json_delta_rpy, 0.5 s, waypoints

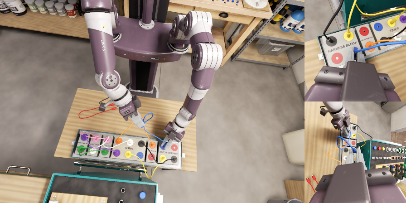R 528 29 281, 37 53 -76, 83 19 53, 10. L 569 171 64, 57 -32 -76, -50 -87 -1, 11. Base. Camera 706 28 873, -42 6 -90, -8 99 11

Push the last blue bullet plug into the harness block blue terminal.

{"right": {"position": {"x": -0.4, "y": -0.2, "z": 0.5}, "rotation": {"roll": 0.2, "pitch": -0.2, "yaw": 0.7}, "grip": 0.00}, "left": {"position": {"x": -0.8, "y": -1.0, "z": -20.0}, "rotation": {"roll": 0.5, "pitch": 0.7, "yaw": 0.3}, "grip": 0.00}, "base": {"forward": 0.2, "left": 0.0, "turn_left": 0.0}}
